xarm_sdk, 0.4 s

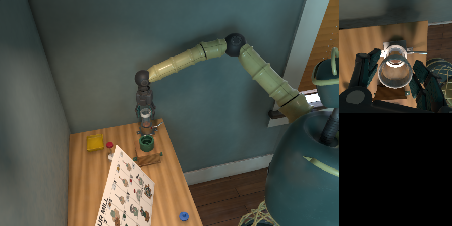R 880 -128 134, 1 0 -100, -96 -28 -1, 68. Base. Camera 294 883 1099, 31 -71 -64, -92 -40 0
arm.set_servo_cartesian([880.4, -128.2, 133.5, -179.6, -0.3, -73.9])
arm.set_gripper_position(519)
base.move(0.0, 0.0, 0.0)

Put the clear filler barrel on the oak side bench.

arm.set_servo_cartesian([879.8, -127.6, 133.6, -179.7, -0.1, -90.5])
arm.set_gripper_position(200)
